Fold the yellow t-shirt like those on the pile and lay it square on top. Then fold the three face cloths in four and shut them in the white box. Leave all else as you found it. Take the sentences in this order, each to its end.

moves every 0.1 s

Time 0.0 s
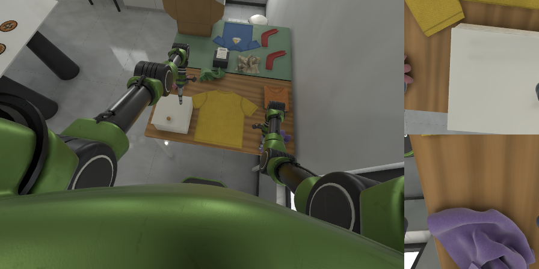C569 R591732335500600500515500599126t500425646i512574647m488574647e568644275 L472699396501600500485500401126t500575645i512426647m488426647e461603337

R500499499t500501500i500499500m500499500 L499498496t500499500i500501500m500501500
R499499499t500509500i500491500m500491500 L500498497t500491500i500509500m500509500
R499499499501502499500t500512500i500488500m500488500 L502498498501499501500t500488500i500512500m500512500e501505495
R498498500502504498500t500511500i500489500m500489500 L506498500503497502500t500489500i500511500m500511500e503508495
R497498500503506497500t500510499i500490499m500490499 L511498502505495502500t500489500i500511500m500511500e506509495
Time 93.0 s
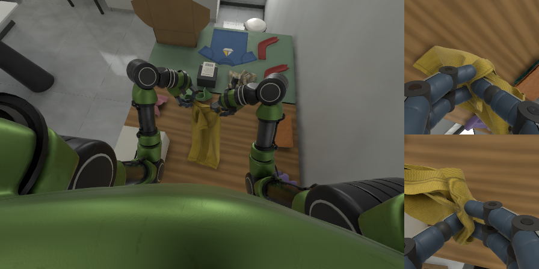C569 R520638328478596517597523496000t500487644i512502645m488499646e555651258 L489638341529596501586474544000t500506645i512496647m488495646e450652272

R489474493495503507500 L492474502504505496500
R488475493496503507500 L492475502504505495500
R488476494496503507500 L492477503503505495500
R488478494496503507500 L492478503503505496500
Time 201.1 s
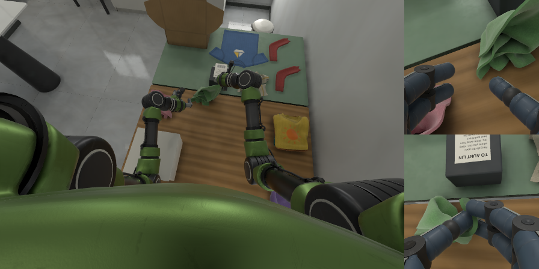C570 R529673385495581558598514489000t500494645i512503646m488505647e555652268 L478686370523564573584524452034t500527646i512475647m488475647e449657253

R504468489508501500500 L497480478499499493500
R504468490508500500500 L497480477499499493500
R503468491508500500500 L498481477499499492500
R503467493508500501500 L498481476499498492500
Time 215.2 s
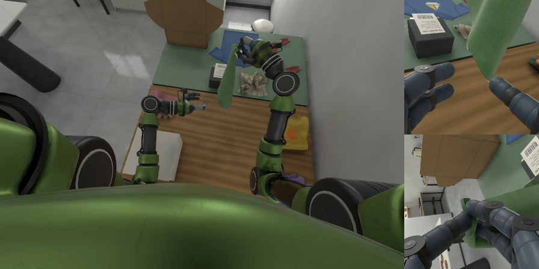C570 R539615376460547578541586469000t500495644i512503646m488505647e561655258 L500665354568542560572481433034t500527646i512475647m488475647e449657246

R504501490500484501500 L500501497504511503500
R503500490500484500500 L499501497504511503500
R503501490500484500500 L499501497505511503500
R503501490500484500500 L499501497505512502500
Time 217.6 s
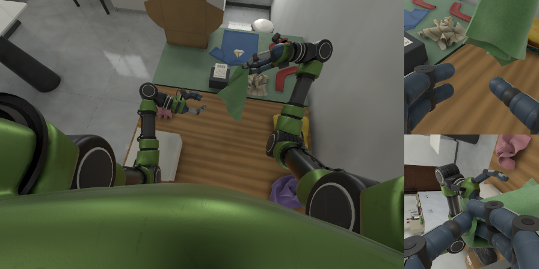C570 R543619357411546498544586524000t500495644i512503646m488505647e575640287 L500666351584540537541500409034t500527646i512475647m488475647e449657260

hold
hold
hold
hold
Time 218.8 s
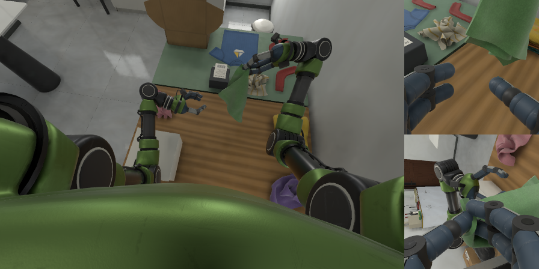C570 R544619357412547495544586525000t500495644i512503646m488505647e575640288 L500666351584540537541500409034t500527646i512475647m488475647e449657260

hold
hold
hold
hold
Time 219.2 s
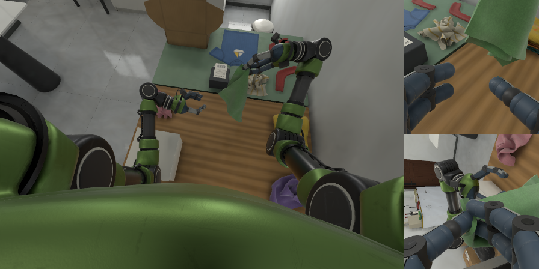C570 R544619357412547495544586525000t500495644i512503646m488505647e575640287 L500666351584540537541500409034t500527646i512475647m488475647e449657260

hold
hold
hold
hold
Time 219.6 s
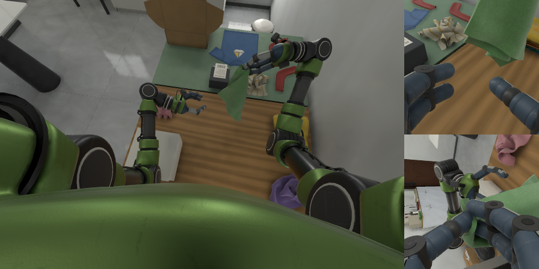C570 R544619357412547495544586525000t500495644i512503646m488505647e575640287 L500666351584540537541500409034t500527646i512475647m488475647e449657260

hold
hold
hold
hold
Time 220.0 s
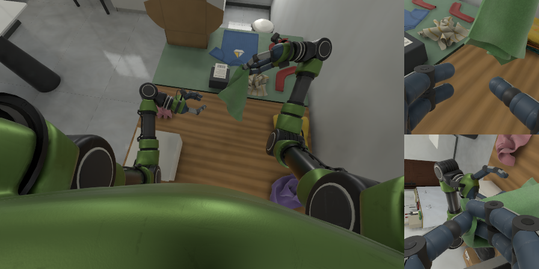C570 R544619357412547495544586525000t500495644i512503646m488505647e575640287 L500666351584540537541500409034t500527646i512475647m488475647e449657260

hold
hold
hold
hold
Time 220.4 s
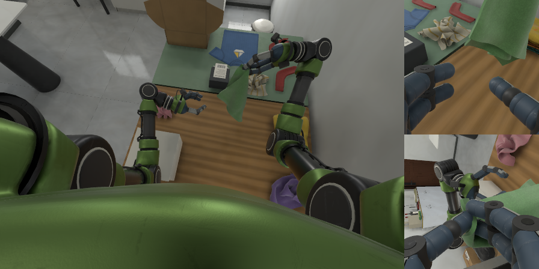C570 R544619357412547495544586525000t500495644i512503646m488505647e575640287 L500666351584540537541500409034t500527646i512475647m488475647e449657260

hold
hold
hold
hold
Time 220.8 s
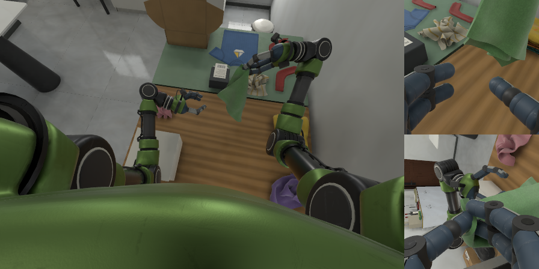C570 R544619357412547495544586525000t500495644i512503646m488505647e575640287 L500666351584540537541500409034t500527646i512475647m488475647e449657260

hold
hold
hold
hold
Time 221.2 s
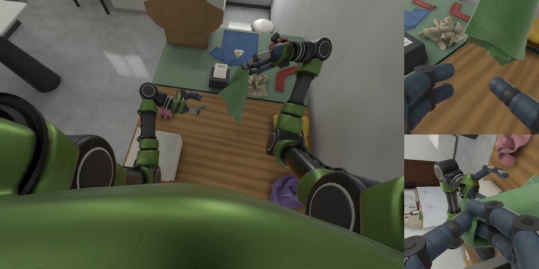C570 R544619357412547495544586525000t500495644i512503646m488505647e575640287 L500666351584540537541500409034t500527646i512475647m488475647e449657260

hold
hold
hold
hold
hold
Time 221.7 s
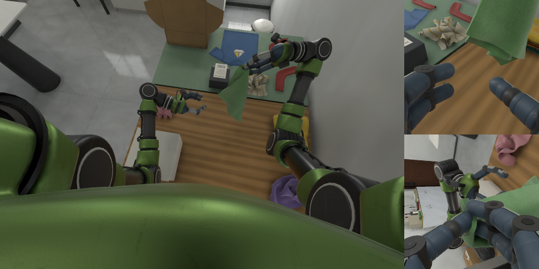C570 R544619357412547495544586525000t500495644i512503646m488505647e575640287 L500666351584540537541500409034t500527646i512475647m488475647e449657260

hold
hold
hold
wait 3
L501499500
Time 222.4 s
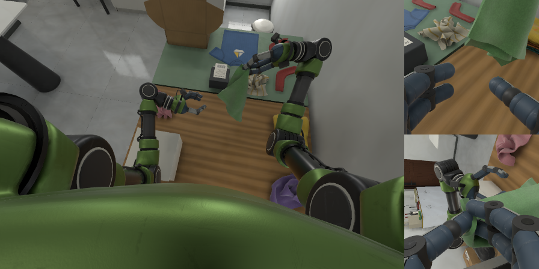C570 R544619357412547495544586525000t500495644i512503646m488505647e575640287 L500666351584540537541500409034t500527646i512475647m488475647e449657260

L502499501
L505499503500500499500
L508499505500500498500
L512499508500499497500
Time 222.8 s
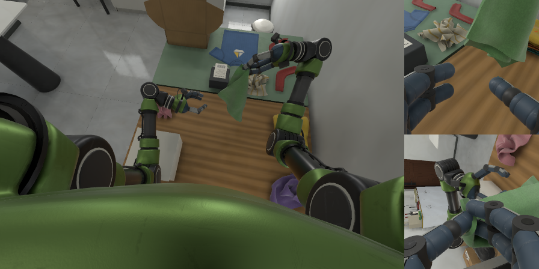C570 R544619357412547495544586525000t500495644i512503646m488505647e575640288 L502666352584539537541499409034t500527646i512475647m488475647e449657262

L515499509499499496500
L516498509499499496500
L517498509499499496500
L518498508500499496500
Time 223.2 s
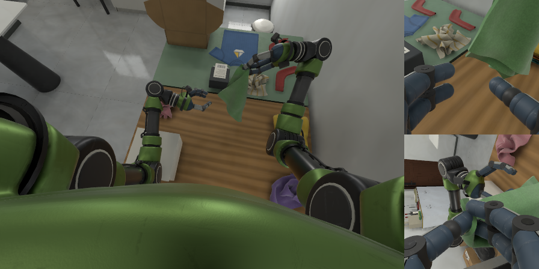C570 R544619357412547495544586525000t500495644i512503646m488505647e575640287 L507666356585536538542496409034t500527646i512475647m488475647e449656264

L518499507500499496500
L518499506500499495500
L517500505499499495500
L518500504499500495500
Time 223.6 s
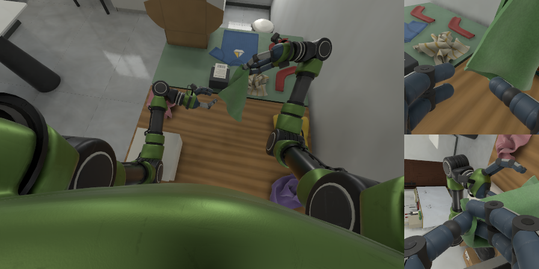C570 R544619357412547495544586525000t500495644i512503646m488505647e575640287 L514665358587532538542494410034t500527646i512475647m488475647e450656267

L518500503499500495500
L519500503499500495500
L519500502498500495500
L517501501498499496500
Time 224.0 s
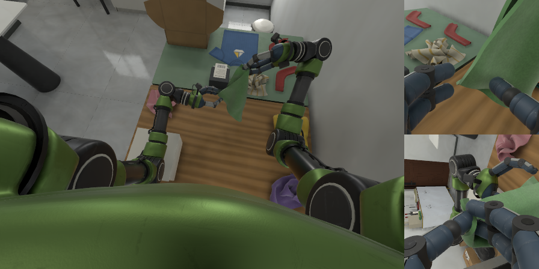C570 R544619357412547495544586525000t500495644i512503646m488505647e575640287 L521666360588527538542489410034t500527646i512475647m488475647e451656269

L514501499499500496500
L509500499
L506499499500500498500
hold
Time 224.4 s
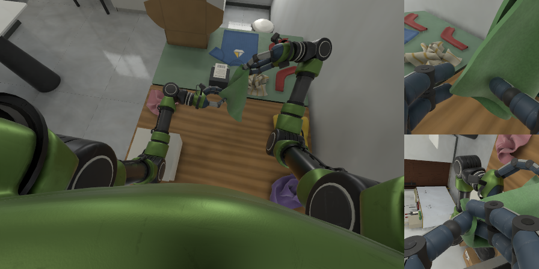C570 R544619357412547495544586525000t500495644i512503646m488505647e575640287 L525666360589524538542487410034t500527646i512475647m488475647e452656269

hold
hold
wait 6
L500500500500502500500
L499499501500504500500
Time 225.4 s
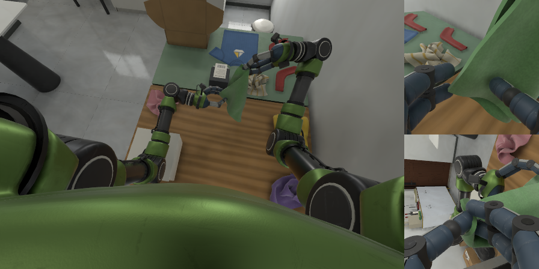C570 R544619357412547495544586525000t500495644i512503646m488505647e575640287 L525666360590524537541487410034t500527646i512475647m488475647e452656270

L499499504500507500500
L498499506500511500500
L499499508500513500500
L499498508500513500500
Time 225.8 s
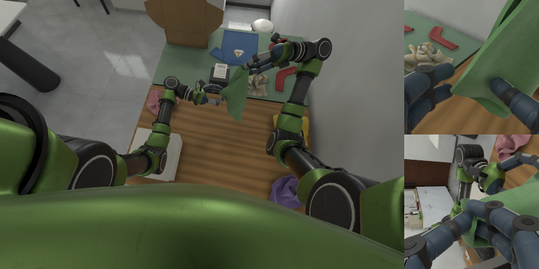C570 R544619357412547495544586525000t500495644i512503646m488505647e575640287 L525666362594524525529487405034t500527646i512475647m488475647e453654278

L499498506500511500500
L499499503500508501500
L499499501
hold
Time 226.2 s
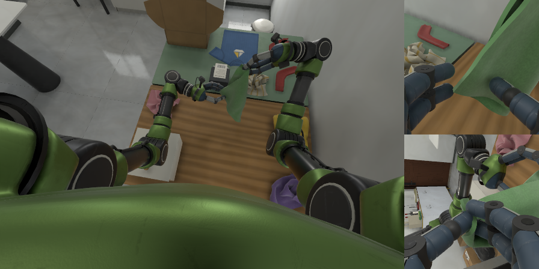C570 R543619357412547495544586525000t500495644i512503646m488505647e575640287 L525666363596524517520487403034t500527646i512475647m488475647e454651285

L499499499500500500500
hold
hold
hold
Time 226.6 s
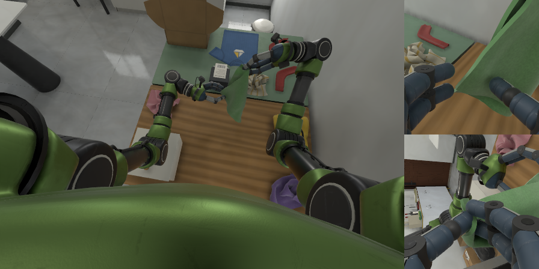C570 R544619357412547495544586525000t500495644i512503646m488505647e575640287 L525666364596524517520487403034t500527646i512475647m488475647e454651286

hold
hold
hold
hold
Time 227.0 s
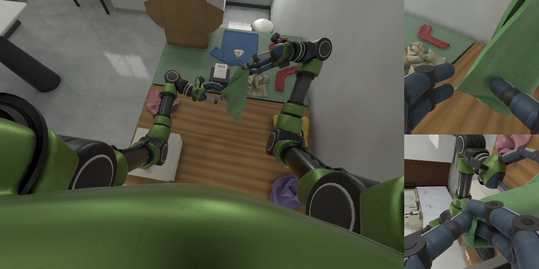C570 R544619357412547495544586525000t500495644i512503646m488505647e575640287 L525666364596524517520487403034t500527646i512475647m488475647e454651286

hold
L500499497t500495500i500504500m500504500
L501499495t500494500i500506500m500505500
L501499494t500494500m500505500
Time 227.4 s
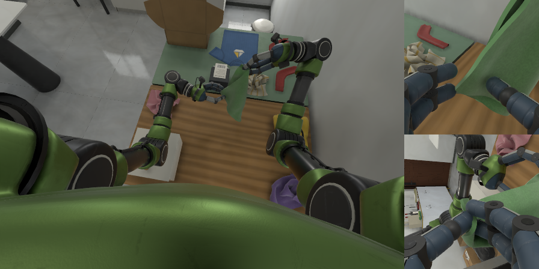C570 R544619357412547495544586525000t500495644i512503646m488505647e575640287 L525665363596524517521487403027t500522646i512479647m488478647e454651285

L501498493t500494500i500506500m500506500
L501498493t500494500i500506500m500506500
L501498493t500494500i500506500m500506500
L501499493t500493500i500506500m500506500
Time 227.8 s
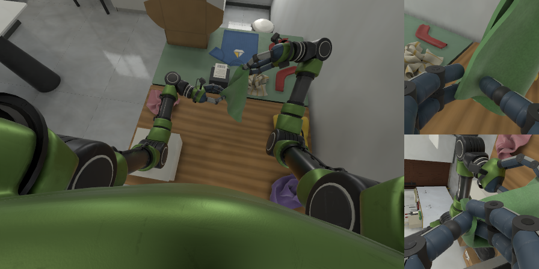C570 R544619357412547495544586525000t500495644i512503646m488505647e575640287 L525665361596524517521487403013t500515646i512485647m488485647e454652283

L501499493t500493500i500506500m500506500
L501499493t500493500i500506500m500506500
L501498494t500493500i500506500m500506500
Lt500493499i500506499m500506499
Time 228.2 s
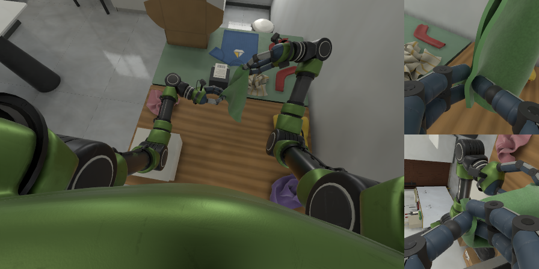C570 R544619357412547495544586525000t500495644i512503646m488505647e575640287 L526665359596524517521487403001t500508647i512491647m488490647e454653281

L500499497t500493499i500507499m500506499
Lt500497499i500507499m500507499
Li500507499
Li500503499m500508499
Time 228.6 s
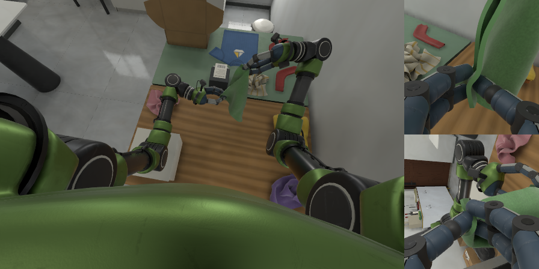C570 R544619357412547495544586525000t500495644i512503646m488505647e575640287 L526665359596524517520487403000t500509647i512493648m488493648e454653281

Lt500490496i500507497m500507497
Lt500478489i500516492m500516492
Lt500468480i500525486m500524486
Lt500465476i500528484m500527484
Lt500467477
hold
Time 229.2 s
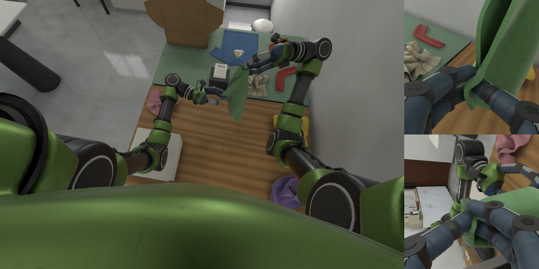C570 R544619357412547495544586525000t500495644i512503646m488505647e575640287 L526665359596524517520487403000t500506646i512496647m488494647e454653281

Li500525485
hold
hold
hold
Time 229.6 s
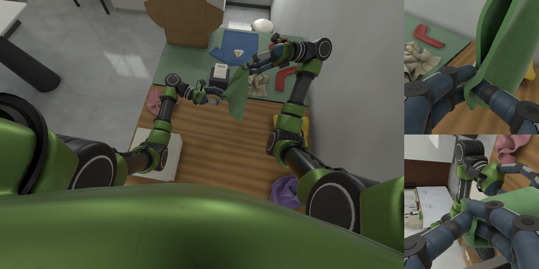C570 R544619357412547495544586525000t500495644i512503646m488505647e575640287 L526665359596524517520487403000t500506646i512496647m488494647e454653281

hold
hold
hold
hold
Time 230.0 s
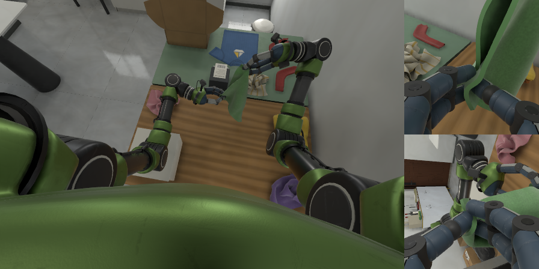C570 R544619357412547495544586525000t500495644i512503646m488505647e575640287 L526665359596524517520487403000t500506646i512496647m488494647e454653281

hold
hold
hold
hold
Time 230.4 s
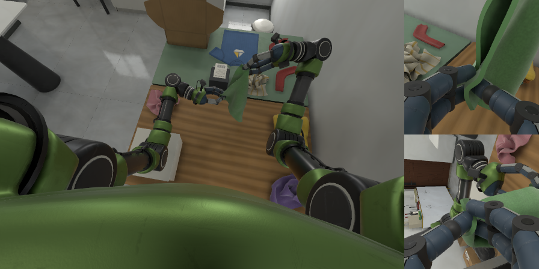C570 R544619357412547495544586525000t500495644i512503646m488505647e575640287 L526665359596524517520487403000t500506646i512496647m488494647e454653281

hold
L499499500
L499500502t500472481i500521487m500522487
L499500503t500487492i500508495m500509494
L499500503t500504498i500494499m500495498
Lt500510500i500490500m500492500
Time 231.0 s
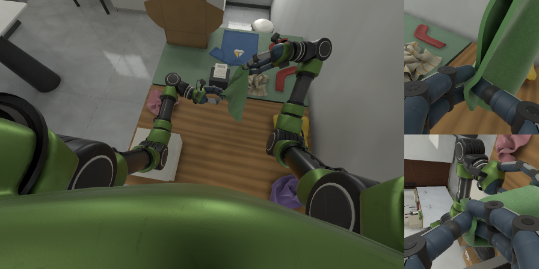C570 R544619357412547495544586525000t500495644i512503646m488505647e575640287 L526665360596524517520487403000t500506645i512494646m488493646e454652282

L498499499t500511500i500489500m500491500
Lt500509501i500492501
L497499498t500503500i500497500m500497500
L496498498
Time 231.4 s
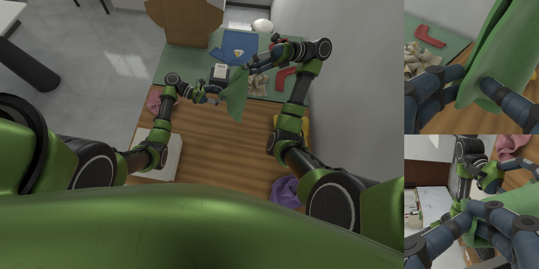C570 R544619357412547495544586525000t500495644i512503646m488505647e575640287 L525665360596524517520487403015t500517645i512484646m488485646e454652282

L495498498t500499500i500501500m500501500
L494498498
L495498499
hold
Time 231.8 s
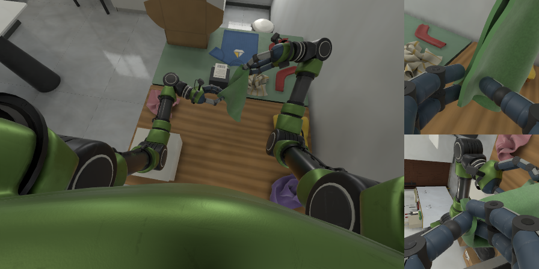C570 R544619357412547495544586525000t500495644i512503646m488505647e575640287 L524665359596524517520487403014t500516645i512485646m488485646e453653281

hold
L499499499
hold
hold
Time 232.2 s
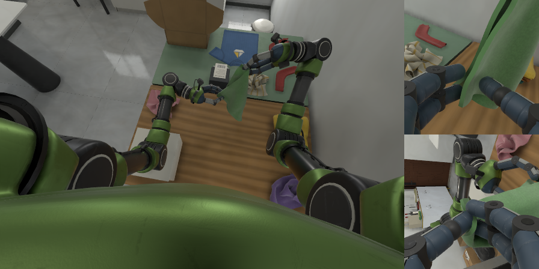C570 R544619357412547495544586525000t500495644i512503646m488505647e575640287 L523664360596524517520487403014t500516645i512485646m488485646e453653281

hold
hold
hold
hold
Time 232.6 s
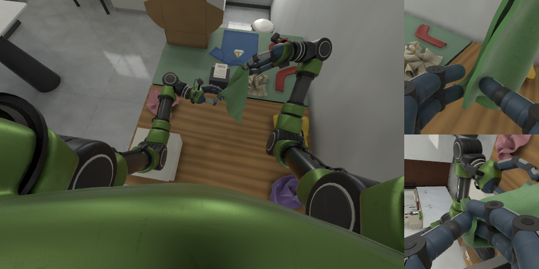C570 R544619357412547495544586525000t500495644i512503646m488505647e575640287 L523664360596524517520487403014t500516645i512485646m488485646e453653281

hold
hold
hold
hold
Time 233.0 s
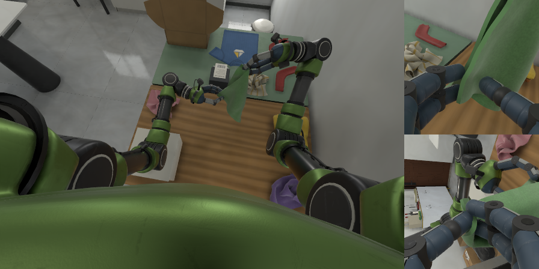C570 R544619357412547495544586525000t500495644i512503646m488505647e575640287 L523664360596524517520487403014t500516645i512485646m488485646e453653281

hold
hold
hold
hold
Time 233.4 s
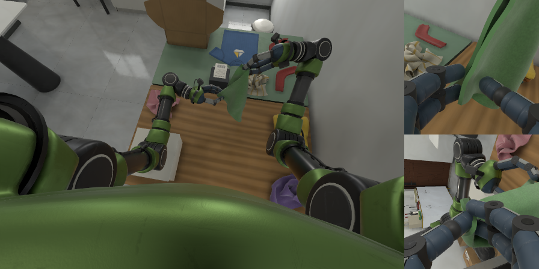C570 R544619357412547495544586525000t500495644i512503646m488505647e575640287 L523664360596524517520487403014t500516645i512485646m488485646e453653281

hold
hold
hold
hold
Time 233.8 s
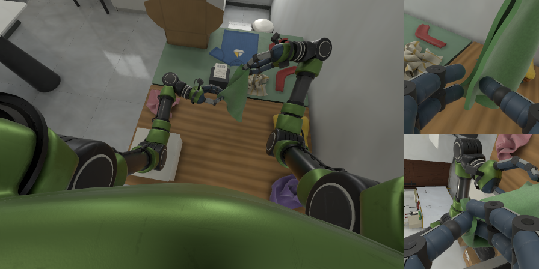C570 R544619357412547495544586525000t500495644i512503646m488505647e575640287 L523664360596524517520487403014t500516645i512485646m488485646e453653281

hold
hold
hold
hold
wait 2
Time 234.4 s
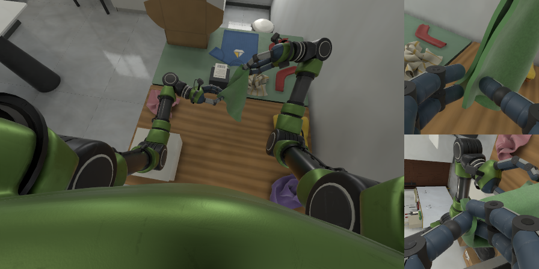C570 R544619357412547495544586525000t500495644i512503646m488505647e575640287 L523664360596524517520487403014t500516645i512485646m488485646e453653281

hold
hold
hold
hold
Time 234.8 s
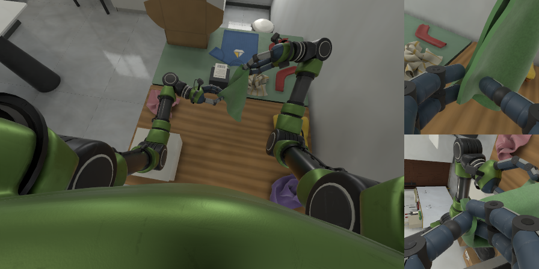C570 R544619357412547495544586525000t500495644i512503646m488505647e575640287 L523664360596524517520487403014t500516645i512485646m488485646e453653281

hold
Lt500496500i500504500m500504500
hold
Lt500496500i500504500m500504500
Lt500496500i500505500m500505500
Lt500496500
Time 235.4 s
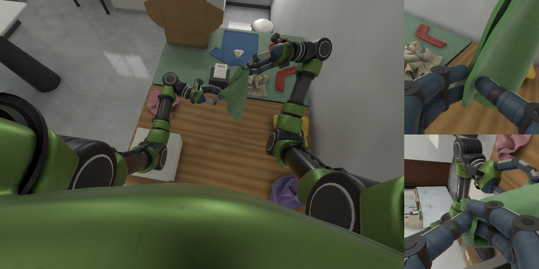C570 R544619357412547495544586525000t500495644i512503646m488505647e575640287 L523664360596524517520487403005t500512645i512489646m488490646e453653281

Lt500496500i500505500m500505500
Lt500496500i500505500m500505500
Lt500495500i500505500m500505500
Lt500494500i500506500m500506500
Lt500499499i500507499m500507499
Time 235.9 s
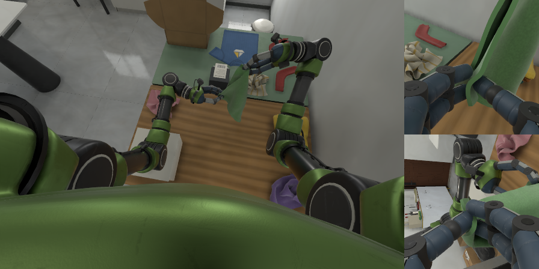C570 R544619357412547495544586525000t500495644i512503646m488505647e575640287 L523664360596524517520487403000t500509647i512492648m488493648e453653281

Lt500489495i500510496m500510496
Lt500476487i500519490m500519490
Lt500466478i500526484m500526484
Lt500465478i500527484m500527484
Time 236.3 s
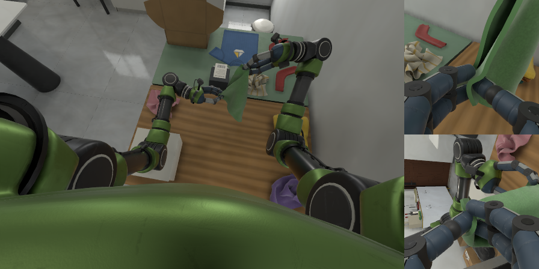C570 R544619357412547495544586525000t500495644i512503646m488505647e575640287 L523664360596524517520487403000t500508646i512495647m488495647e453653281

hold
Lt500467479
hold
hold
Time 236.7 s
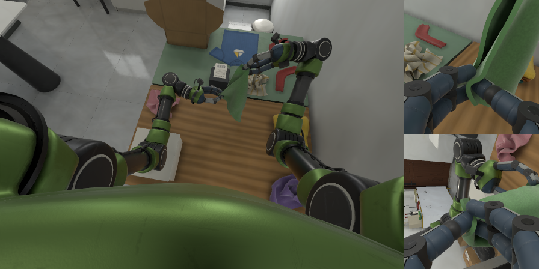C570 R543619357412547495544586525000t500495644i512503646m488505647e575640287 L523664360596524517520487403000t500507646i512496647m488496647e453653281

hold
hold
hold
hold
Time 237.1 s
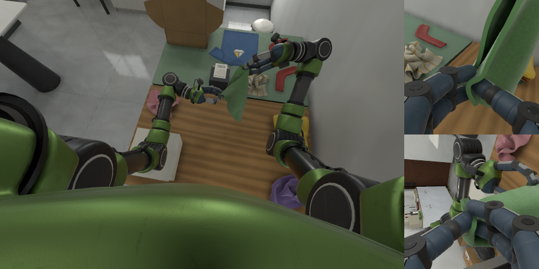C570 R544619357412547495544586525000t500495644i512503646m488505647e575640287 L523664360596524517520487403000t500507646i512496647m488496647e453653281

hold
hold
hold
hold
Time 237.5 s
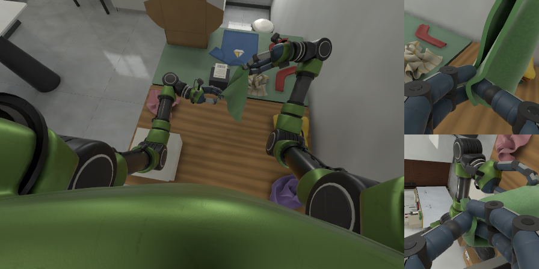C570 R543619357412547495544586525000t500495644i512503646m488505647e575640287 L523664360596524517520487403000t500507646i512496647m488496647e453653281

hold
hold
hold
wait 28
R500499498500501500500
